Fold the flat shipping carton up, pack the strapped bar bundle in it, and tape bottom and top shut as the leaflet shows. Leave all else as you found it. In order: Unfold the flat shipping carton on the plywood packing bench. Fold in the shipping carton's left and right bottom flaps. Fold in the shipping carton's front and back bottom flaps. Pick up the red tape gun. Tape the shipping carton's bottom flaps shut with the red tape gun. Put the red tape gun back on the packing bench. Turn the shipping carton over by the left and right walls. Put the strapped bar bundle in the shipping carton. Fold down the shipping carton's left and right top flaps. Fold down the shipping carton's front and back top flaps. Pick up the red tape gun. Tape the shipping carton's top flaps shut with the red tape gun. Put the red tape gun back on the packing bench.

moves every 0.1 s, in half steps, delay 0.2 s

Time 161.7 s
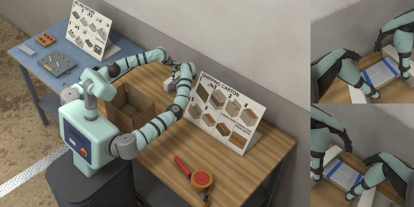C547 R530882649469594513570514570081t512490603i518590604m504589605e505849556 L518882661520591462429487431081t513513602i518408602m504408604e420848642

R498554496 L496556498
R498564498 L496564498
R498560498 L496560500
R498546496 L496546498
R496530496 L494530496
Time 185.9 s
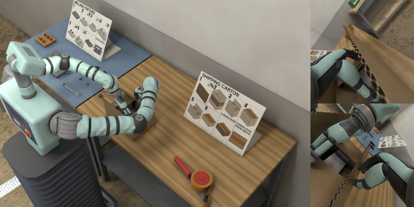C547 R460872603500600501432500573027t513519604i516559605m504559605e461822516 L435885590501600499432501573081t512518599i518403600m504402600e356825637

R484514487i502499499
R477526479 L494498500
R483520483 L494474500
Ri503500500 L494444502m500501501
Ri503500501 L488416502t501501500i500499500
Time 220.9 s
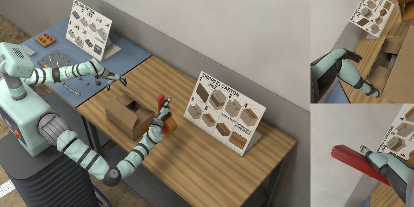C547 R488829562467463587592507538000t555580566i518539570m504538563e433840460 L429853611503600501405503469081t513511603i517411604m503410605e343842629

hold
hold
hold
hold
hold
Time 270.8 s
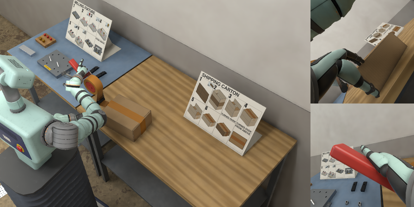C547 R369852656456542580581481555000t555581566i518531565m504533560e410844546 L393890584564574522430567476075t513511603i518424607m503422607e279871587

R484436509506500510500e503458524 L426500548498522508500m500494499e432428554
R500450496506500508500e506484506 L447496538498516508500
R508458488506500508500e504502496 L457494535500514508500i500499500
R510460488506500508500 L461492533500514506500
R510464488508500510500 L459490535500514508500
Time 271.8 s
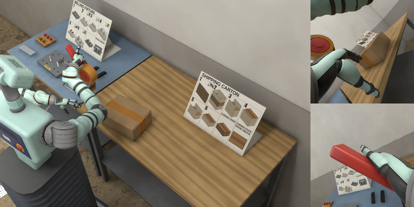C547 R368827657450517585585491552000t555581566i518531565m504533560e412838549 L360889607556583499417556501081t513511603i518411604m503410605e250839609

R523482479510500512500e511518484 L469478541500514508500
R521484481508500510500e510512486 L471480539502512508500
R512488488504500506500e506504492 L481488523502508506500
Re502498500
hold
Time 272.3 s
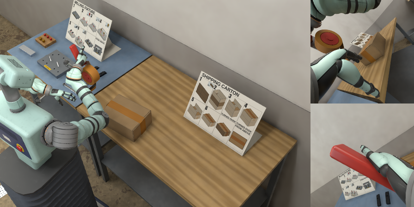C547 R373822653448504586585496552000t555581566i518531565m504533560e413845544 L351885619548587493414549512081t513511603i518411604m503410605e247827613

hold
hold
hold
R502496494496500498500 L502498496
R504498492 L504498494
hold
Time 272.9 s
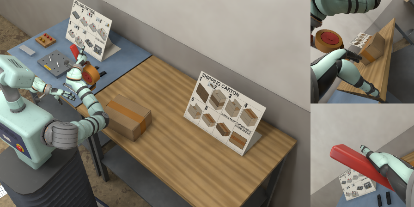C547 R374822653448503586585496552000t555581566i518531565m504533560e413845544 L351885619548587493413548512081t513511603i518411604m503410605e247826614

hold
L500496496
hold
R498494494 L498494498500496500500t500493501i500503501m500504500
R496492488498496502500 L486488508500482498500t500487501i500509501m500509500
R495492480498490510500 L475482517502470498500t500485501i500511501m500512500
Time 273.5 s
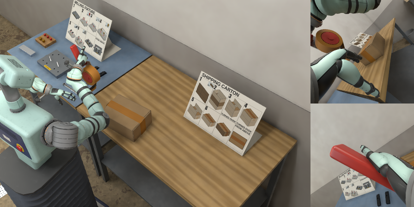C547 R374822652448504586585496552000t555581566i518531565m504533560e414845543 L352885619548587493413548512081t513510603i518411604m503410605e247826614

R491492470497486516500 L473476523504466496500t500487500i500512500m500512500
R489490464497482520500e507524476 L477472525502464496500t500489500i500511500m500512500
R489490462497480522500e509522476 L481468529502464496500t500494500i500510500m500511500
R489490462497480522500e519512479 L487464536502464498500t500496500i500505500m500505500
R487490464497480522500e523506481 L491458540502464498500t500498500i500499500m501500500
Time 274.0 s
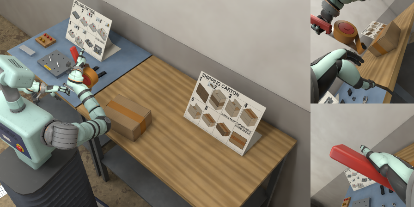C547 R371821645438496579578509562000t555581566i518531565m503533560e415849540 L346880626550586508415551487052t513492604i517427605m503427605e240823608

R487490466497478522500e525502483 L495448542500464498500t500493500i500501500m501500500
R487492464497478522500e525502481 L498434546498464500500t500501500i501500500
R489490464497480522500e521502483 L504424548498464500500t500495500i500505500m500503500
R491490470497484518500e514504486 L511414544498470502500t500502500i500502500
R493494478498488510500 L515406539498476504500
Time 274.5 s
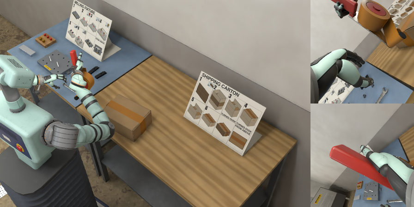C547 R367819636427481566561525575000t555581566i518531565m503533560e420852534 L344866639545586524424551459044t513487605i518431606m504430605e238813610

R496494488498494504500 L519400531496482504500
L521398523496490504500t500502500
L524398513496496506500
L524396505494500508500
L526396495494506510500
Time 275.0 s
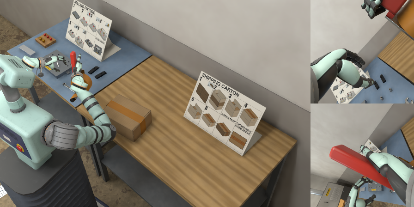C547 R366818632425475561554530579000t555581566i518531565m503533560e422854531 L348840649537589528431546445043t513488605i518433606m504433605e243796615

L528396487494510510500
R500496496 L529396481494516512500
L531400475494520512500
L533406467492526514500
L533414461491530516500
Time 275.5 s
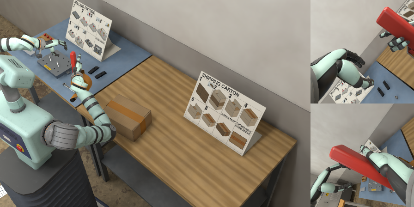C547 R366818632424475561554530579000t555581566i518531565m503533560e422853531 L355813647530593520422536449044t513489605i518433606m504433605e249785618

L531428459493532516500
L531442459496532514500
L529454461496532514500
L529462463496534514500
L529472463498534514500
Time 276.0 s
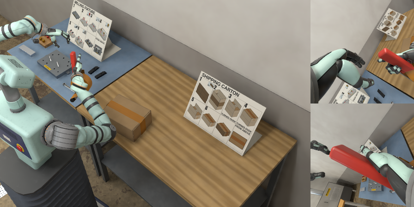C547 R366818632425475561554530579000t555581566i518531565m503533560e422854531 L363794637520598508406521473044t513489605i518433606m504433605e262780624

L529482465498532514500
L529490467498532514500
L529498469498534514500
L529504471500534514500
L527508475500528512500
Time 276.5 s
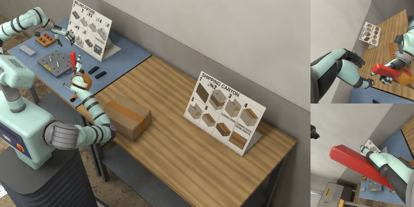C547 R366818632425475561554530579000t555581566i518531565m503533560e422854531 L371789628507600500400507504044t513489605i518433606m504433605e278778629

L515504484500516506500
L504498492
hold
L498496496500500500500
hold
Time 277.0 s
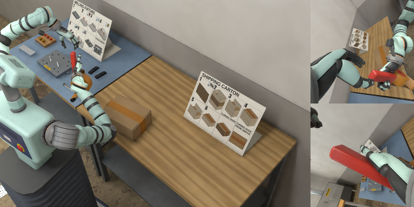C547 R366818632424475561554530579000t555581566i518531565m503533560e421854531 L375790625500600499402500521044t513489605i518433606m504433605e288778631

hold
B500499500
L500498496 B500496500
B500490499
B501483498
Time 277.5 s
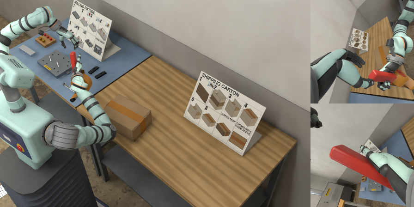C547 R366818632424475561554530579000t555581566i518531565m503533560e422853531 L375790625500600499402500521044t513489605i518433606m504433605e288778631

B501477497
B501470496
B501464495
B502458495
B502453494
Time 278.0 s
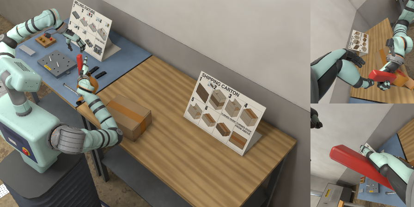C547 R378818625425475562555530578000t555581566i518531565m503533560e431854524 L386790617500600499403500522044t513489605i518433606m504433605e298778625

B502448494
B502443493
B502439492
B502436492
B503433492
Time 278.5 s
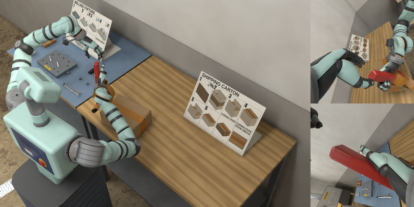C547 R403818608427475563556530577000t555581566i518531565m503533560e453854506 L412790600500600499403500525044t513489605i518433606m504433605e322778611

B503431492
B503429491
B502429491
B502428491
B503429491
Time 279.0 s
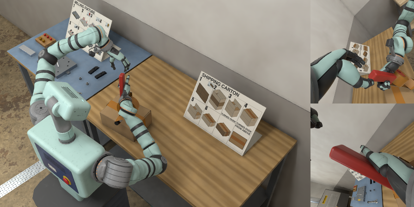C547 R438818584429475566559530575000t555581566i518531565m503533560e483854481 L446790575500600499404500528044t513489605i518433606m504433605e356778590

B503430491
B502432492
B502434492
B503437492
B503441493
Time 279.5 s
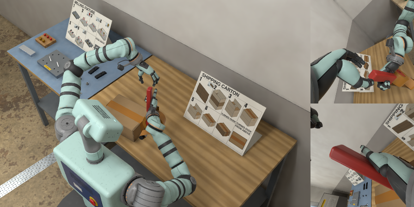C547 R472818558431475568561530573000t555581566i518531565m503533560e513853454 L480790549500600499405500531044t513489605i518433606m504433605e390778566

B502445493
B502449494
B502454494
B501460495
B501466496
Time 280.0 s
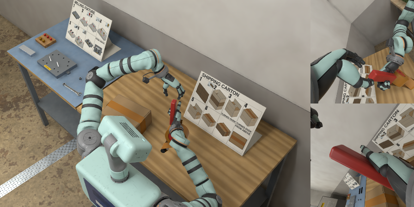C547 R498818536433475570563530572000t555581566i517531565m503533560e538853431 L506790528500600499406500534044t513489605i518433606m504433605e418778547

B501472497
B501478497
B501485498
B500492499
hold
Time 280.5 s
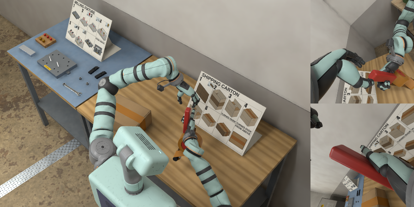C547 R512818524434475571564530571000t555581566i517531565m503533560e551853418 L520790516499600499406500535044t513489605i518433606m504433605e433778535

hold
hold
hold
hold
hold
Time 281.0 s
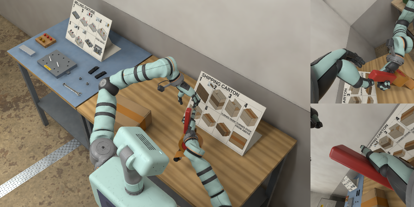C547 R512818524434476571564530570000t555581566i517531565m503533560e553853416 L519790516500600499406500535044t513489605i518433606m504433605e434778534

L496522490
L488548490t500498500i500502500m500502500
L488552494t500495500i500503500
L494546496t500498500
L498532498t500495500i500505500m500505500
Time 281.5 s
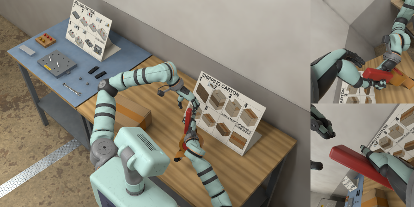C547 R512818524434475571564530570000t555581566i517531565m503533560e553853416 L519798514500600499406500535042t513488605i518433606m504433605e432781535

L502518496t500494499i500505499m500502499
L502508494t501483497i500511498m500506499
Lt500499500i500501500m499500500
Lt501493499i500507499m500503500
Lt501490497i500510498m500504499
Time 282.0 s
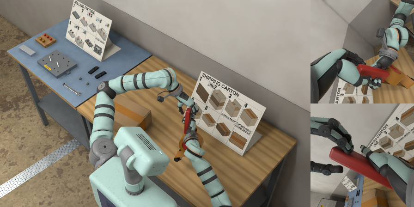C547 R512818524434475571564530570000t555580566i517531565m503533560e553854416 L519805515500600499406500535025t513477603i518440605m504438604e430785536

Lt502480493i499517495m500508498
Lt502479491i499518494m500508497
Lt502478491i499521493m500511497
hold
Li500521493
hold
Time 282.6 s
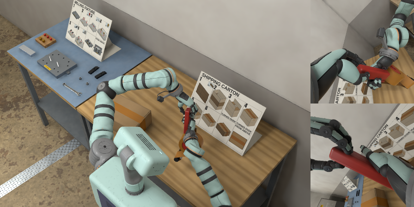C547 R512818524434476571564530570000t555580566i517531565m503533560e553853416 L519805515500600499406500535016t513471602i517442605m503442604e430786536

Lt503478490
hold
R502496494500500500500i501499494m501501494
Ri501504503m501503504
Ri501519517m501517524
R502496496i502533521m501530531
Ri501533518m500533527
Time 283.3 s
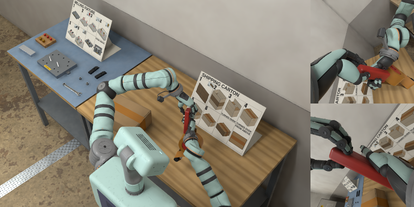C547 R512818524434475571565530570000t555580566i518533567m504534562e552854416 L519805515500600499406500535016t514472603i519443605m503442605e430786536

Rm500522511
Rm500513504 L500494494500498500500
Rm500506501
R502496494
R514498492
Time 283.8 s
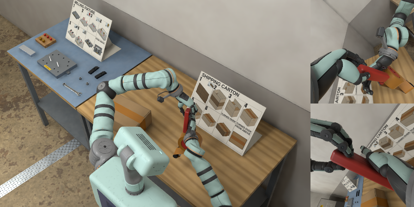C547 R512818524434476571565530570000t554580567i519568588m504568593e553853416 L519805515499600499406500534016t513472603i519444605m504442605e430786536

R530498489
R557498484e527498473 L500494498
R579498477e533498461
R595498473e552484454
R603498469502498500500e568464448
